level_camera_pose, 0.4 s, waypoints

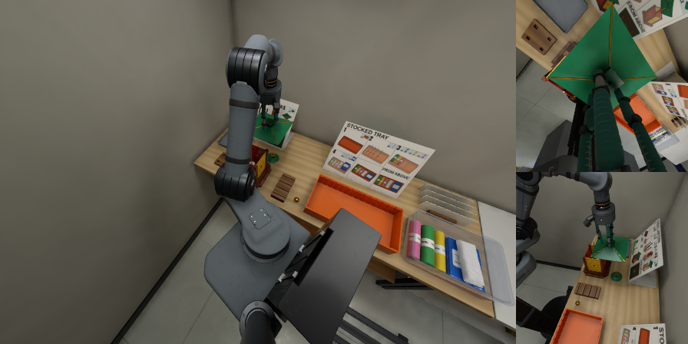R 48 554 658, 3 100 5, 49 -6 87, 52. Camera 882, 0 83 56, 100 0 0
R512639414503600505549494587052

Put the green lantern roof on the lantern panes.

R489639395503600505549494587041
